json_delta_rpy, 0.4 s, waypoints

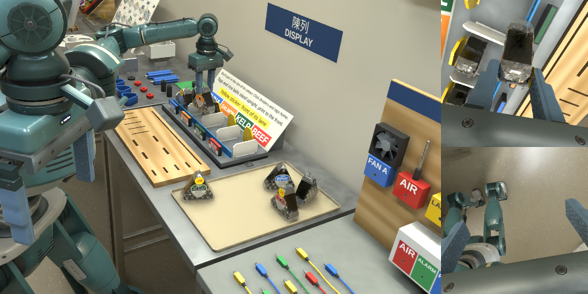R 324 -330 413, 0 0 -100, 0 -100 0, 110. L 219 609 170, 0 -1 -100, -56 -83 1, 35. Base. Camera 591 -670 725, -20 84 -50, 96 27 7

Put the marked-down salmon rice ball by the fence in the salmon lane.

{"right": {"position": {"x": 0.0, "y": -0.1, "z": -0.2}}, "left": {"position": {"x": -31.7, "y": 48.8, "z": -6.5}, "rotation": {"roll": 0.7, "pitch": 0.1, "yaw": -10.4}, "grip": 0.29}, "base": {"forward": 0.1, "left": 0.0, "turn_left": 0.0}}
